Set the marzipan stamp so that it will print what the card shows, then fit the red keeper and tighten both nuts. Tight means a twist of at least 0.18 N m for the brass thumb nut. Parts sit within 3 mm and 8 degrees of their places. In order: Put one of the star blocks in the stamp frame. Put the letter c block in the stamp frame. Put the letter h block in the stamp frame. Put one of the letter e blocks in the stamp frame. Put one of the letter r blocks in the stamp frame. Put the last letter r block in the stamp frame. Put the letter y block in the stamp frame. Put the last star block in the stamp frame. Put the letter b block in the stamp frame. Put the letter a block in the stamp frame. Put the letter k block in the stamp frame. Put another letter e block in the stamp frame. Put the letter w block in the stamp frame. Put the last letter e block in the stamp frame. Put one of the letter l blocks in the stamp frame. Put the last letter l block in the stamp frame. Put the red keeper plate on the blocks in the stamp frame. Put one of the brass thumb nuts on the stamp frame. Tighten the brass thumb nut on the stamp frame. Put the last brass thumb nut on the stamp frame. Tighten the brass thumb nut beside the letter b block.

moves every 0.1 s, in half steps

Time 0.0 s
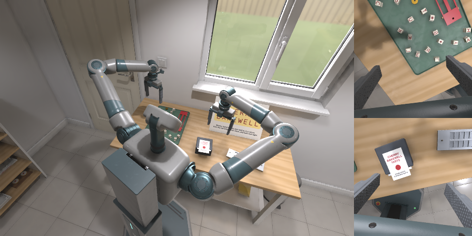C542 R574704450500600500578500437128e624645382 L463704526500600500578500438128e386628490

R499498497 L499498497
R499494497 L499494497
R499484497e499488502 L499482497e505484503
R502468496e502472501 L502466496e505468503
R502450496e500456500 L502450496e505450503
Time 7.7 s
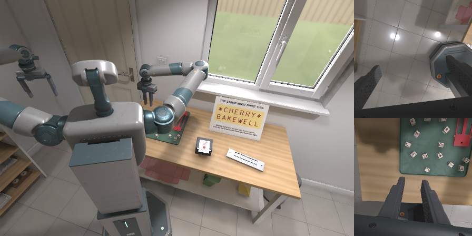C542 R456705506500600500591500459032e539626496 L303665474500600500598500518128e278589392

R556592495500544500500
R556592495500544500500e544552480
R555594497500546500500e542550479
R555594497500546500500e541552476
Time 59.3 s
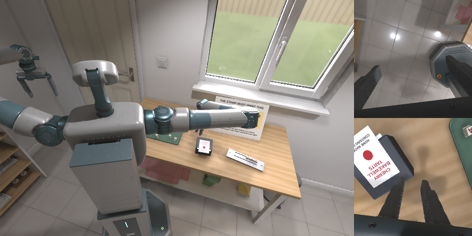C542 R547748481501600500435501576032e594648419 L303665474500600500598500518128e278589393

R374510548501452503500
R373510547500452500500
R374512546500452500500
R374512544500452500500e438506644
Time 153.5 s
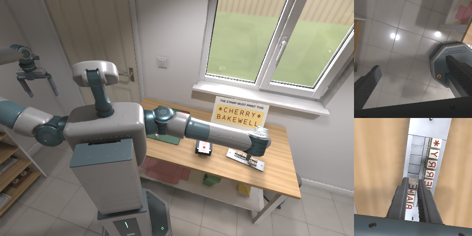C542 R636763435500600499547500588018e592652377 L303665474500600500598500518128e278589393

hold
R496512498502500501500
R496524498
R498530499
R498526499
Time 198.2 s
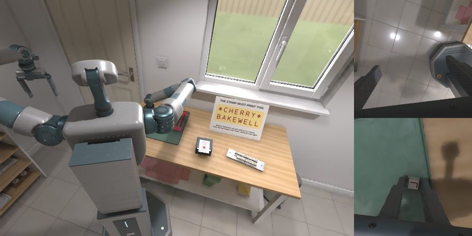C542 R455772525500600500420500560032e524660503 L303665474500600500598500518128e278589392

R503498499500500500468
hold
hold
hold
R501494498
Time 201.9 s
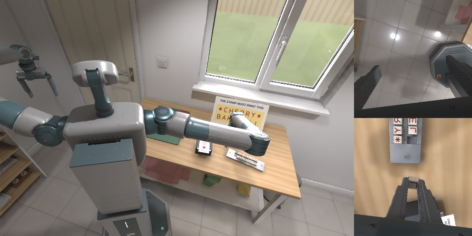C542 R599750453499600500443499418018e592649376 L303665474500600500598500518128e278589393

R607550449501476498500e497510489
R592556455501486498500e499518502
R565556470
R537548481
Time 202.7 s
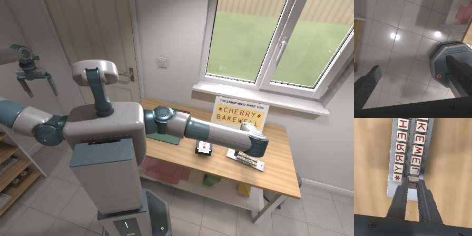C542 R618763445500600500453500412018e591652376 L303665474500600500598500518128e278589393

hold
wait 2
R497498501
R496498500
hold
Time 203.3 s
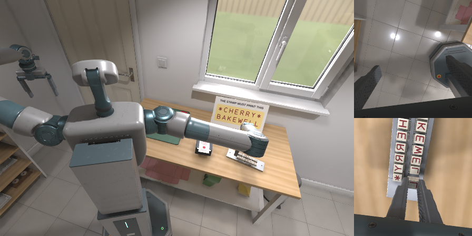C542 R617763445500600500453500412018e591652377 L303665474500600500598500518128e278589393

hold
hold
R501510498
R501524498
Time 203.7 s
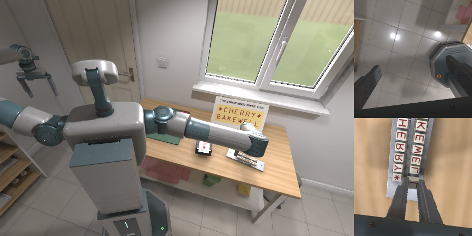C542 R617764445500600500453500412018e591652377 L303665474500600500598500518128e278589393

R500530500
R498528499
R499520497
R499516497
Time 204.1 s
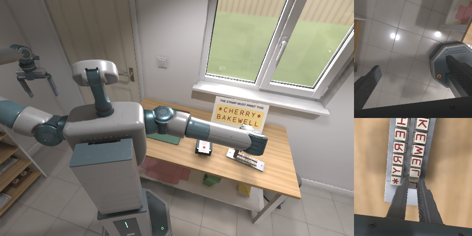C542 R617769445500600500453500412018e592653379 L303665474500600500598500518128e278589393

R499512497e500508504
R498510499e500512504
Re501508503
hold
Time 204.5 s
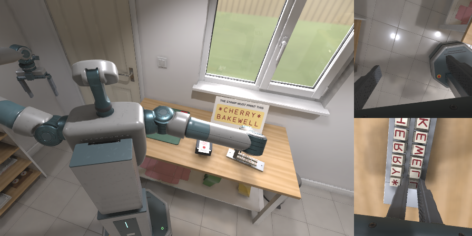C542 R617771445500600500453500412018e592655380 L303665474500600500598500518128e278589393

R499500497
hold
hold
R499500497500500500510
R499500497500500500506
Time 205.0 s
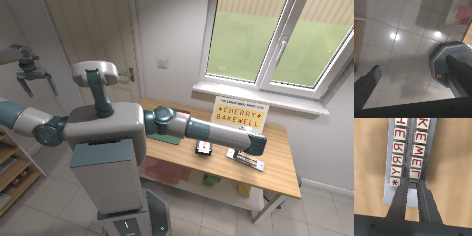C542 R617771445500600500453500412023e592655380 L303665474500600500598500518128e278589393

hold
hold
R500494500
R497474501
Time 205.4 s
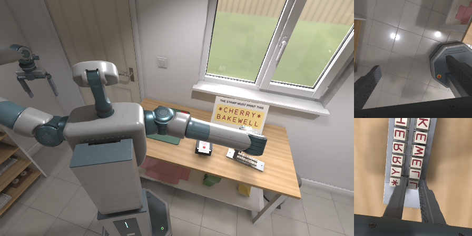C542 R617771445500600500453500412024e592655380 L303665474500600500598500518128e278589393

R493450505
R469428525500504500500e499476488
R446420549500510500500e501480498
R423426571500522500500e505488521
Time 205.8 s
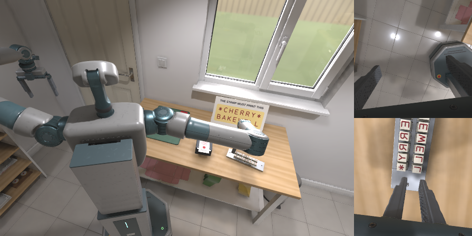C542 R612759450500600500450500413024e592651378 L303665473500600500598500518128e278589393

R413438582500534500540e510492543
R407450590500540500540e512494560
R405460593499544502538e512500569
R404468595499544502500
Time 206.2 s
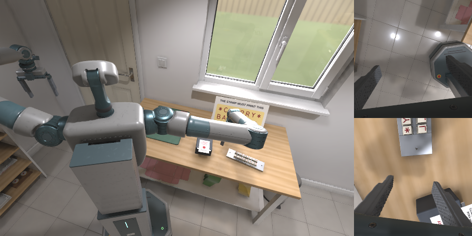C542 R596751466500600500431500428077e594650386 L303665474500600500598500518128e278589393

R404476595500544500500
R404486597500544500500
R403494599502544501500
R403502601502544501500
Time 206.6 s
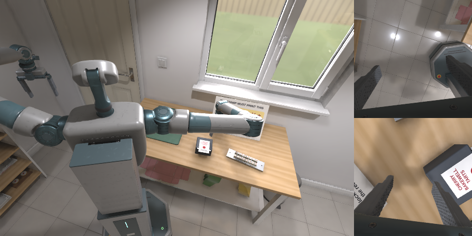C542 R580749483501600500415500448077e595649404 L303665474500600500598500518128e278589393

R404512599502544501500
R407518599500544500500
R407522599502544501500
R407522599502544501500
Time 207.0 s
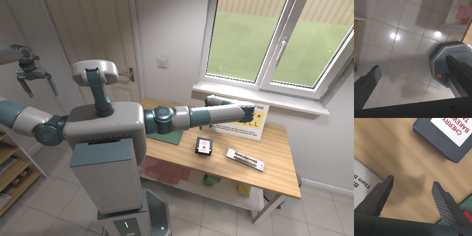C542 R564752501500600499404500472077e592648427 L303665474500600500598500517128e278589393

R405522598502544501500e460494637
R405520598502544501500
R403514599502544501500
R402512596500544500500
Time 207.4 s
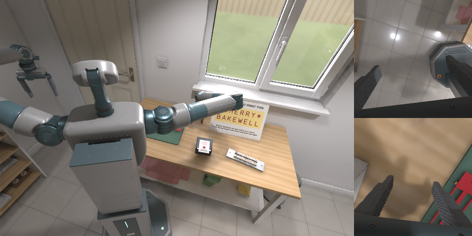C542 R548756518500600499400500498077e584647450 L303665474500600500598500518128e278589392

R398508594500544500500
R397506591500542500500
R396504589502540501500e421504606
R401512584503530499500e418510600
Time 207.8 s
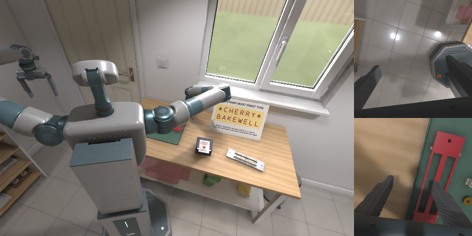C542 R530758534500600499403500523077e572648470 L303665474500600500598500518128e278589392

R410522575503518499500e418514591 Le502498505
R436532555e431518568
R461532532502502501500e453518543
R486526511e476514521
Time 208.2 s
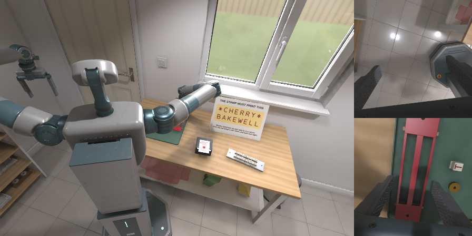C542 R519763543500600499404501528077e560650482 L303665474500600500598500517128e278589392

Re493510505
hold
hold
hold
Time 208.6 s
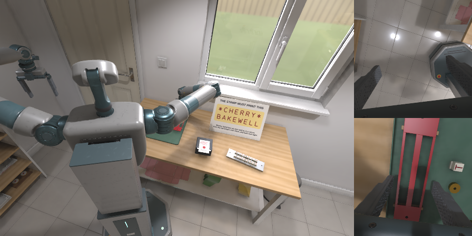C542 R519764543500600500404500528077e559651483 L303665474500600500598500518128e278589392

R500516500
R503532499
R503544499
R503540499
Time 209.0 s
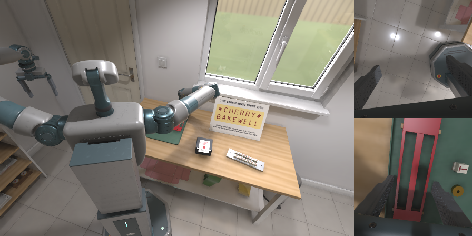C542 R519769543500600500404500528077e558654484 L303665474500600500598500518128e278589392

R501530498
R499518497
R499508497
hold
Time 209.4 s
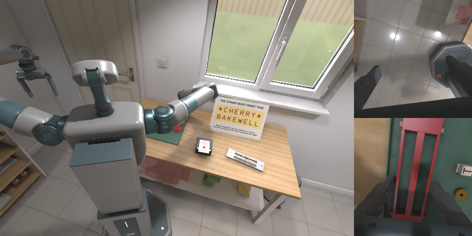C542 R519773543500600500404500528077e557656484 L303665474500600500598500518128e278589392

hold
R501498498500500500460
R501498498500500500460
R501498498500500500460
R501498498500500500490
R499494497500500500490
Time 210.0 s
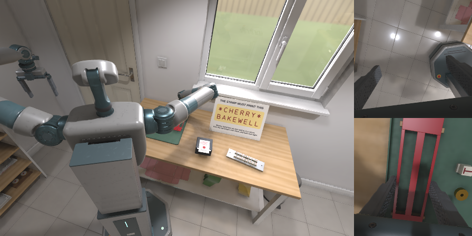C542 R520773543500600500404500528065e557656484 L303665474500600500598500518128e278589392

R499476497500500500490
R505450496
R523424481500498500500
R547410461500492500500
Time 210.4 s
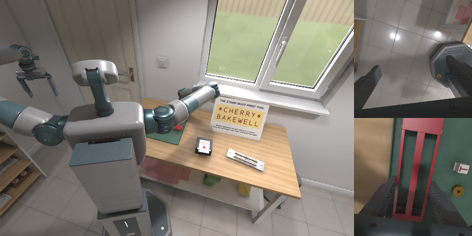C542 R520767543500600500404500528065e560653482 L303665474500600500598500518128e278589392

R571414440500482500500
R586426427500472500500
R595442420497466501500
R598454418497462501500e572478402
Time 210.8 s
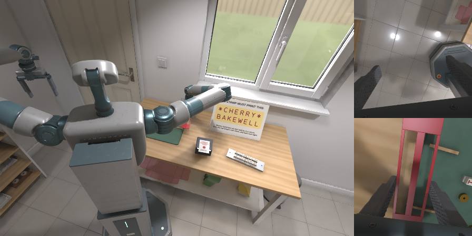C542 R532754533500600501401500517065e574647467 L303665473500600500598500517128e278589392

R600462414498462499500
R601470412498462499500
R601476408500462500500
R601482408498462499500
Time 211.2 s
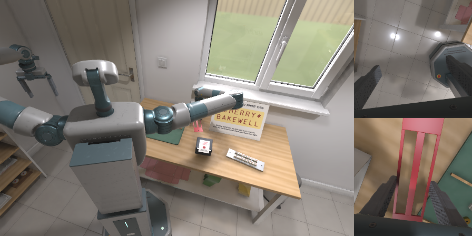C542 R551748517500600500400500491065e586645447 L303665474500600500598500518128e278589392

R600488405500462500500
R599492407498462499500
R599494407500462500500
R600496405498462499500
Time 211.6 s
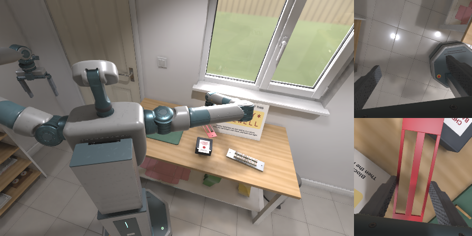C542 R568746501500600500405500469065e593648426 L303665474500600500598500518128e278589392

R600496405500462500500e515518387
R600496405500462500500e510518388
R600496405500462500500e504520390
R599498407501462498500
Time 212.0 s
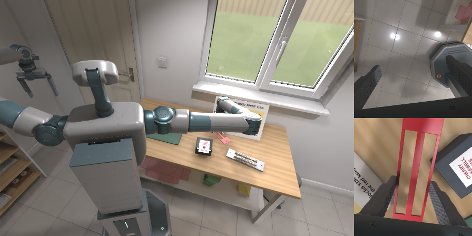C542 R586746485499600500415499448065e595650405 L303665474500600500598500518128e278589392

R601502408499462497500
R600506405499462497500e494506416
R600510405498462499500e492506424
R597514406500462500500e490506427
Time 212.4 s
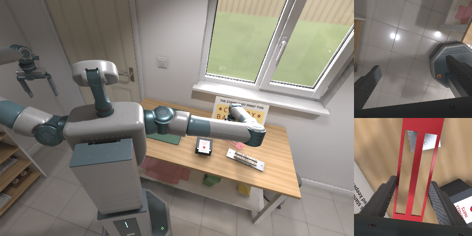C542 R603747470500600500429500430065e594652390 L303665474500600500598500518128e278589393

R597520406500460500500e489508438
R596526408501462498500e491504448
R596534410499466497500e490512459
R592542412499472497500
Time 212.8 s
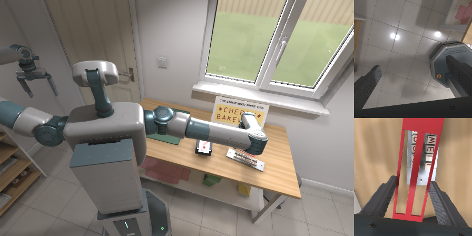C542 R620752454499600500446500416065e592653380 L303665474500600500598500518128e278589393

R583554421
R570564433501490498500
R546560454
R523548476
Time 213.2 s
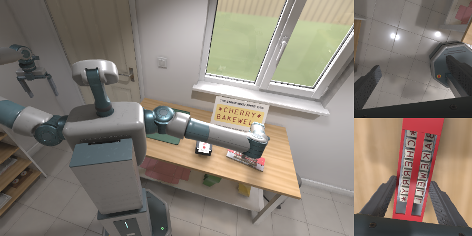C542 R632762442499600500453500412065e591657378 L303665474500600500598500518128e278588393

R507528490e501516507
hold
hold
hold
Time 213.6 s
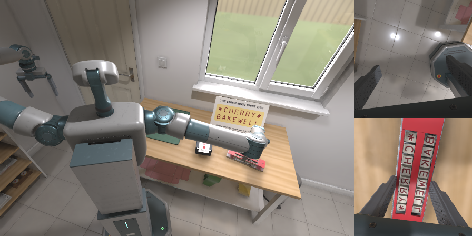C542 R634766441500600500453500412065e591659379 L303665474500600500598500518128e278589393

hold
R498500499
R496504498
R496508500
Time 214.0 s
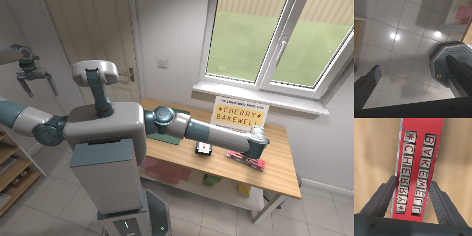C542 R633767441500600500453500412065e591659379 L303665474500600500598500518128e278589393

R496510498
R498512499
R499512497
R500514500
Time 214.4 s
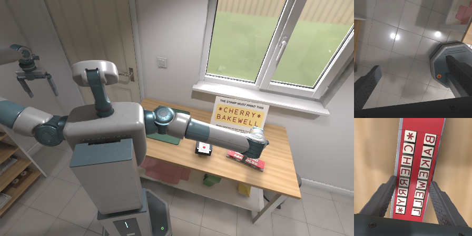C542 R633769441500600500453500412065e591659380 L303665474500600500598500518128e278589393

R500514500
R499516497
R499514497
hold
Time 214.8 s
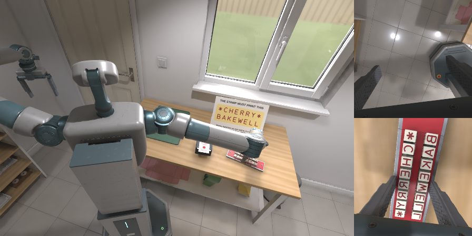C542 R633772441500600500453500412065e592660381 L303665474500600500598500518128e278589393

hold
R499500497500502500500
hold
hold
R499502497500500500511
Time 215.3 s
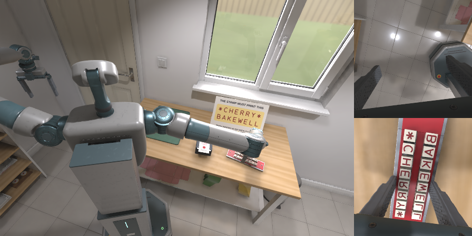C542 R633772441500600500453500412065e592660382 L303665474500600500598500518128e278589393

hold
R500500500
hold
R500496500
R498476499e500494491
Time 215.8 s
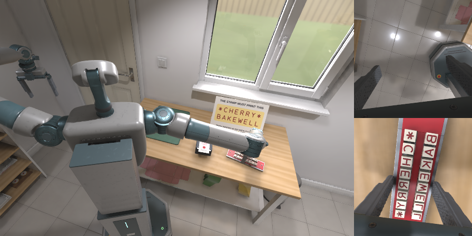C542 R633772441500600500453500412076e592660382 L303665474500600500598500518128e278589393

R492450503e497484479
R469430522500498500500e499474479
R441422546500496500500e500470487
R415434566500492500500
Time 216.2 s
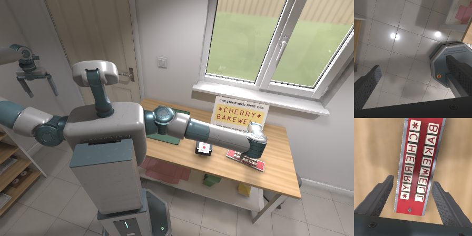C542 R627761446500600500454500411076e592657379 L303665473500600500598500518128e278589393

R400446577500490500462
R395458583500488500500
R392464584500486500500e510488543
R392466584499486502500e509496552
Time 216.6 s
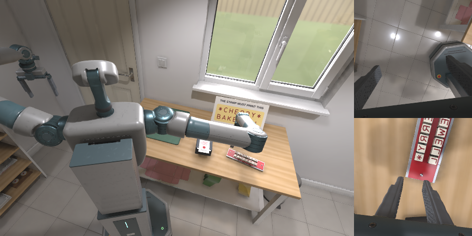C542 R609754461501600500461500408038e593653383 L303665474500600500598500518128e278589393

R392466584501486503500
R392468584501486503500
R392472584502486501500
R391474586500486500500
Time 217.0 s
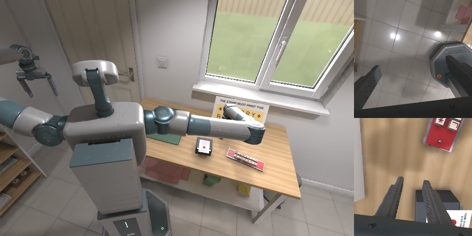C542 R591749475501600500469500405038e595651394 L303665474500600500598500518128e278589393

R391474586500486500500e503494596
R389476585499486502500
R389478585501486503500
R389480585501488503500
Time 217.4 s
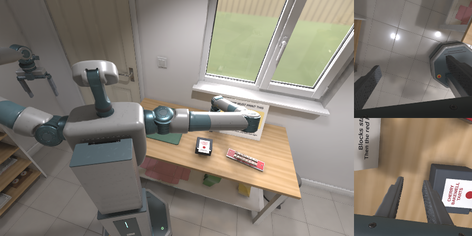C542 R573745491500600500476500403038e595650411 L303665474500600500598500518128e278589393

R391480586502488501500
R391480586500486500500
R390482588500486500500
R389484585500486500500
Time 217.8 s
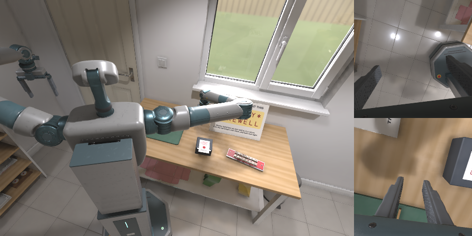C542 R554743506501600499484500401038e591647432 L303665474500600500598500518128e278589392

R389484585502486501500e455480628
R391484586502486501500e445480625
R390486588502486501500e435478627
R388490587502486501500e431482622
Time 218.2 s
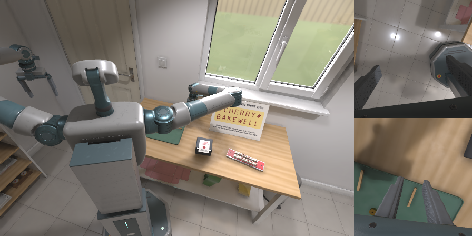C542 R535741521501600500492500400038e583643454 L303665474500600500598500518128e278589392

R391492586500486500500
R391492586500488500500
R391496586502488501500
R389498585502488501500
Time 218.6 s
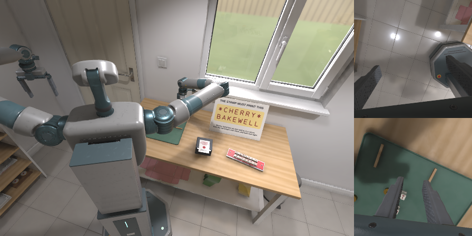C542 R516740536501600499500499400038e569641473 L303665474500600500598500517128e278589392

R391502586502486501500
R395510583e398504590
R406522574502492501500
R432530553
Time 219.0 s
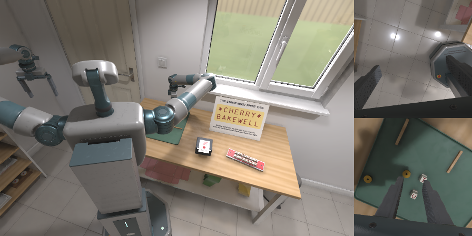C542 R499742550500600499506499400038e552642489 L303665474500600500598500518128e278589392

R460534529
R486526511
hold
hold
